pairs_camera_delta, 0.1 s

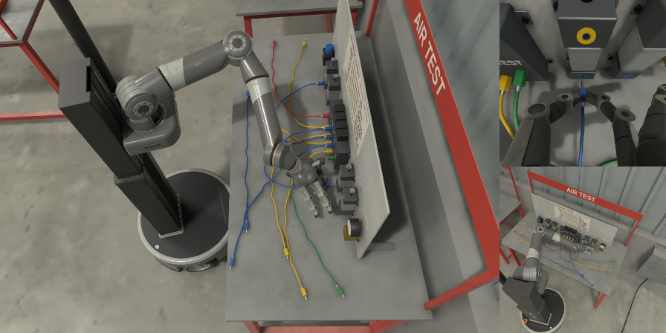R 288 65 1437, 71 38 59, -6 87 -49, 6, tips 0 -16 175, 30 125 156, 0 14 177, -30 126 156. Base. Camera 1368, -8 -49 -87

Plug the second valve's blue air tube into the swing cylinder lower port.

position x=+5 y=+1 z=-1 grip=-6 thumb thumb_x=+0 thumb_y=+29 thumb_z=-15 index index_x=+0 index_y=+2 index_z=-2 middle middle_x=+0 middle_y=-43 middle_z=-27 ring ring_x=+0 ring_y=+2 ring_z=-2 | base forward=+0 left=+0 turn_left=+0.0
